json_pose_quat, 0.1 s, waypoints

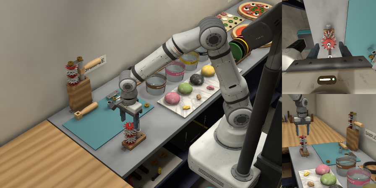R 401 314 144, -1 0 -100, 100 2 -1, 64. Base. Camera -379 1094 1190, 53 -58 -63, -74 -68 0
{"arm": {"position": [0.401, 0.314, 0.144], "rotation": [0.002, -0.700, -0.715, 0.005], "gripper": 0.064}, "base": [0.000, 0.000, 0.000]}

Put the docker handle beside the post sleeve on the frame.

{"arm": {"position": [0.428, 0.317, 0.167], "rotation": [0.002, -0.694, -0.720, 0.004], "gripper": 0.036}}
